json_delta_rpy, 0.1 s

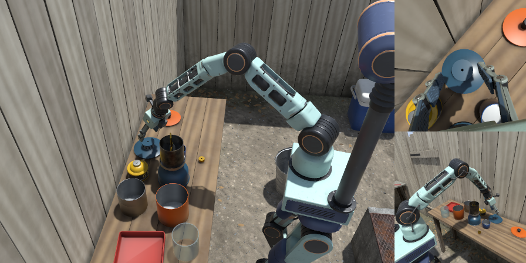R 714 -130 113, 39 -19 -90, -43 -90 0, 76. Base. Camera 147 981 1236, 22 -71 -67, -96 -29 -1

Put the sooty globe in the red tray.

{"arm": {"position": {"x": -10.9, "y": 8.8, "z": 17.8}, "rotation": {"roll": -0.1, "pitch": 0.1, "yaw": 0.7}, "grip": 0.84}}
